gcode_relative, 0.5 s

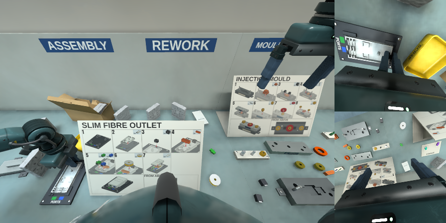R 382 -301 368, 0 0 -100, 0 100 0, 110. L 340 384 25, 1 1 -100, 100 0 1, 11. Base. Head 0 43. Camera 110 -2 525, 73 0 -68, 0 -100 0

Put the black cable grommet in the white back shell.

T2 G91 G1 X-0.1 Y0.1 Z-6.9 A0.0 B0.0 C0.0 S7.0
